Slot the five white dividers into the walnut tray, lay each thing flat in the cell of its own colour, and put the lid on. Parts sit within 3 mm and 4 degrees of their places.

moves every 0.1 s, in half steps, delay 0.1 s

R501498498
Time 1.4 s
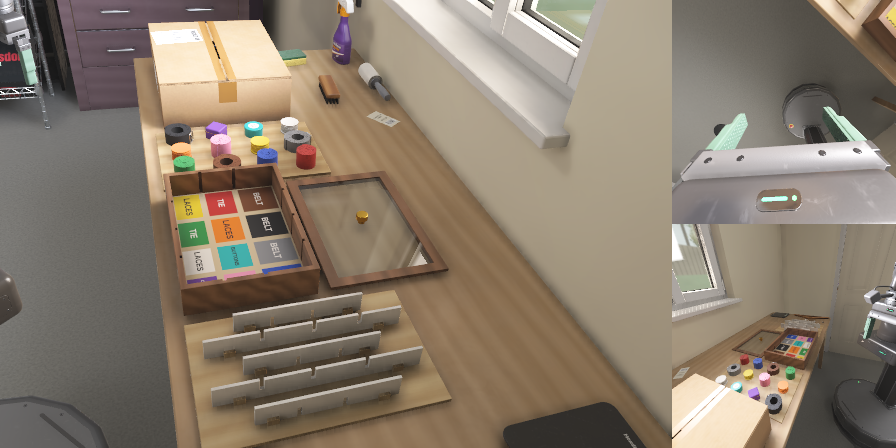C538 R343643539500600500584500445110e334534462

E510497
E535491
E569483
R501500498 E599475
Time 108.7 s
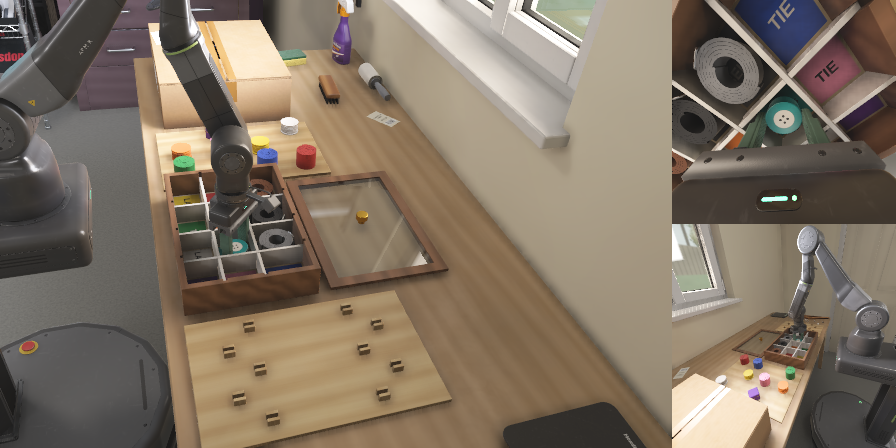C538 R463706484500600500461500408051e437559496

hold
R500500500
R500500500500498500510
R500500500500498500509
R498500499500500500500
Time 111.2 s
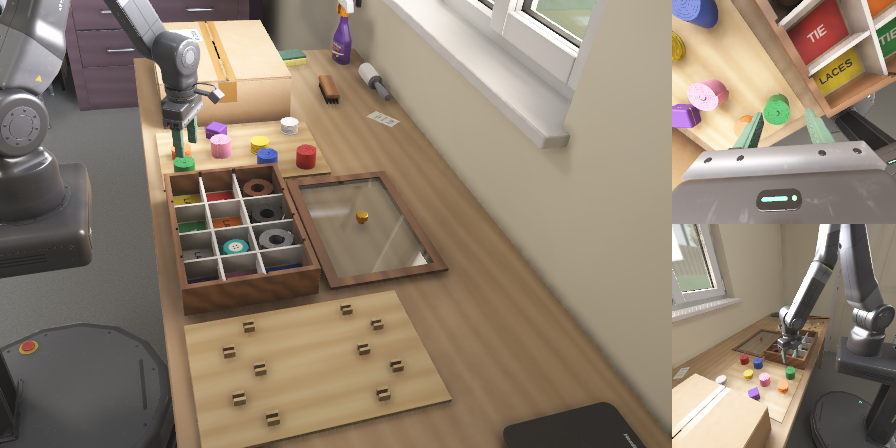C538 R425689554501600500478500402060e394546533

R489500519
R496500505
hold
hold
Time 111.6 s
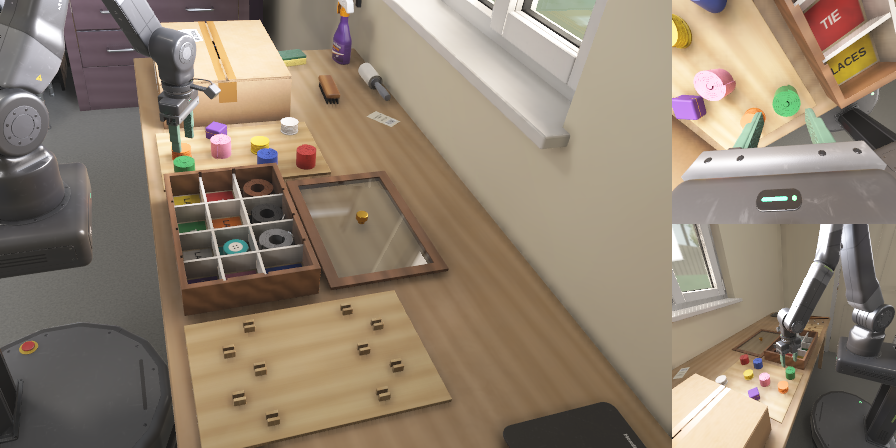C538 R423689558500600500478500402060e392546536

hold
hold
R501500496
hold
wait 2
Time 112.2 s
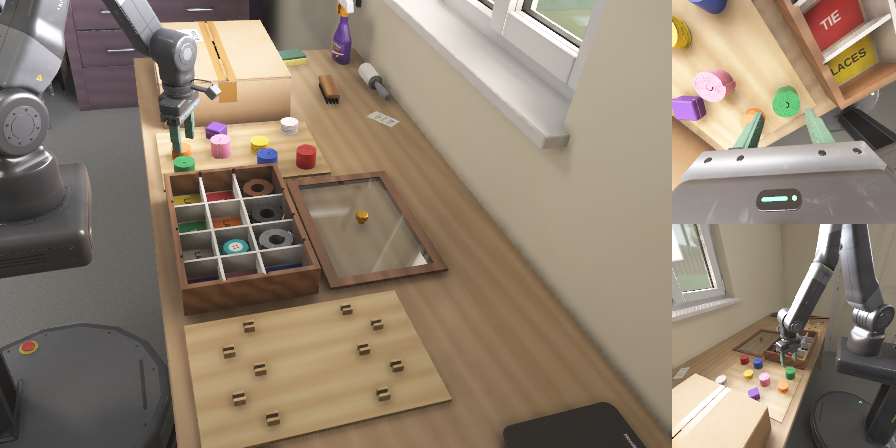C538 R423690558500600500478500402060e392546536

R498522495500500500508
R496548492
R498566495
R499568497
R499556497
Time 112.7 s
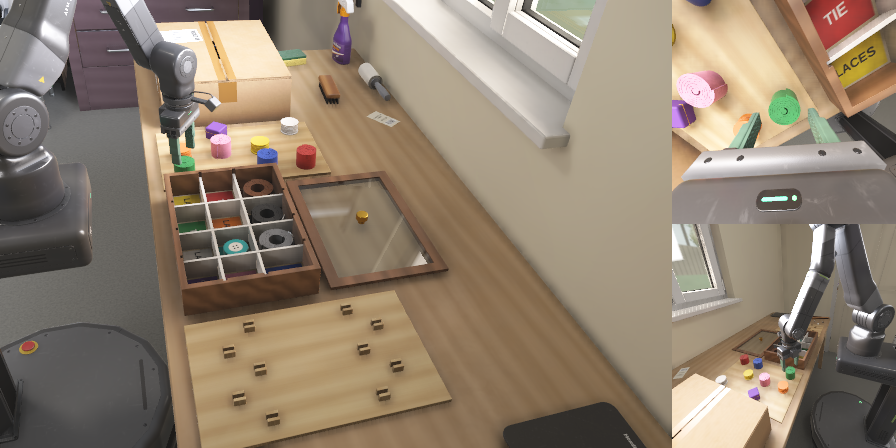C538 R423699557500600500478500402068e396552543

R499538497500500500500
R499518497
hold
hold
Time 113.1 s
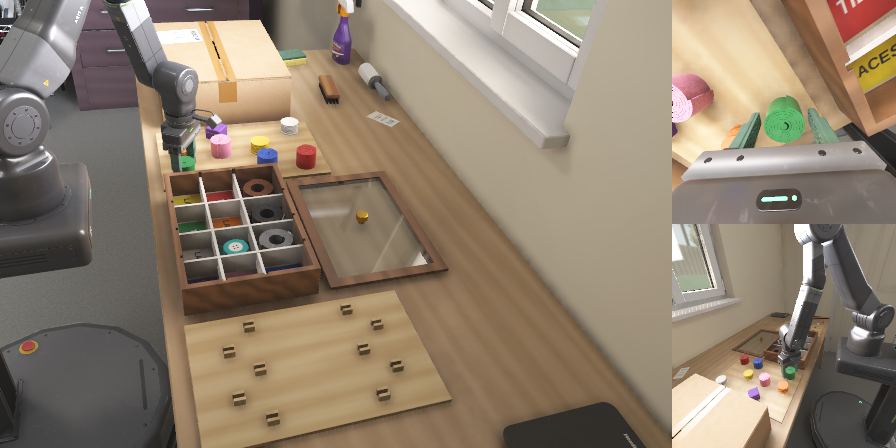C538 R423708557500600500478500402068e400560550

hold
hold
R501500498500500500477
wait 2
R499498497
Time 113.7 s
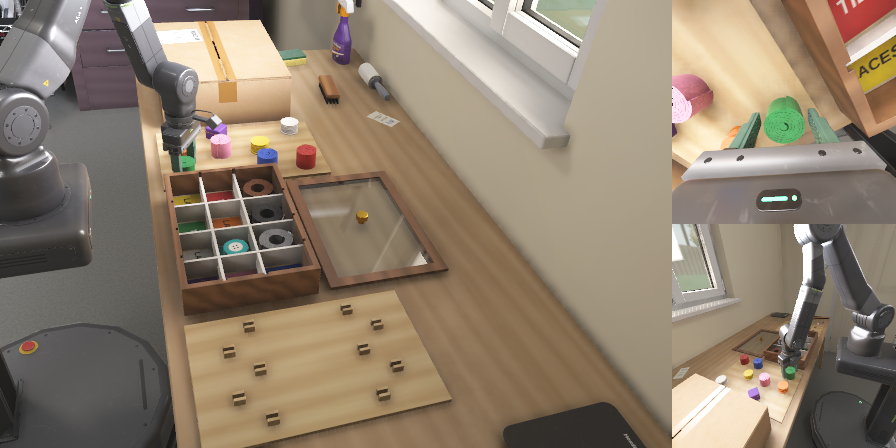C538 R423708557500600500478500402068e400560550

hold
hold
hold
hold
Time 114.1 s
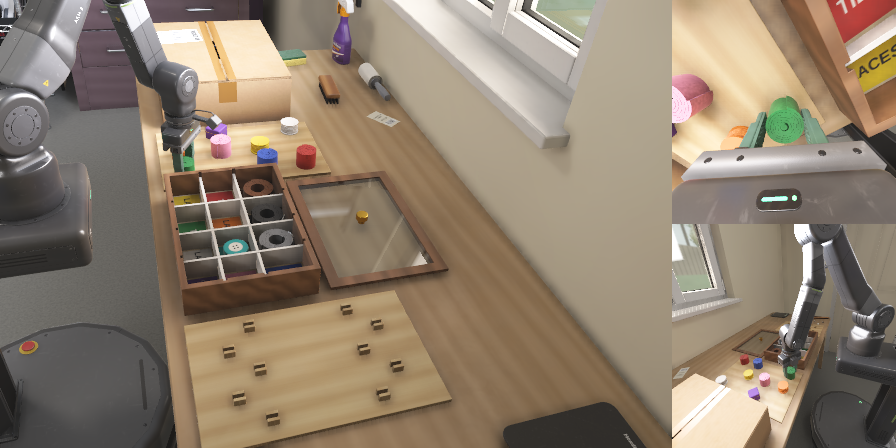C538 R423708557500600500478500402048e400560550

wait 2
R499488497
R498468499
R499442496
R501416492
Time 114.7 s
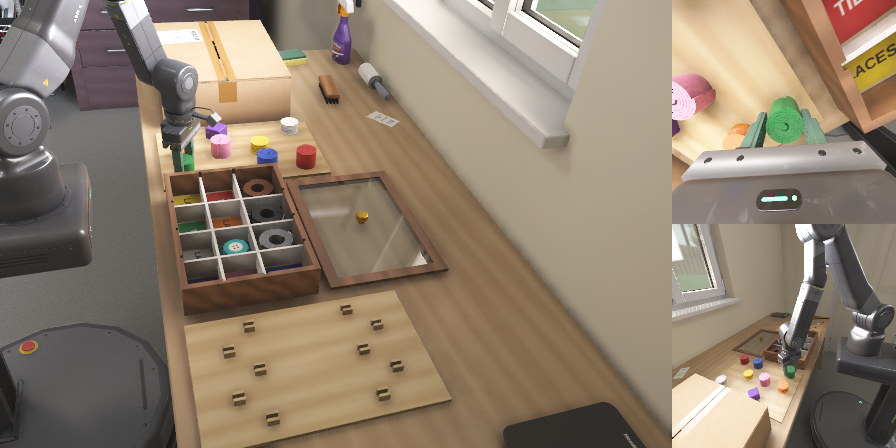C538 R423705557500600500478500402048e399557548

R507410473
R516422442
R524448413
R530474396
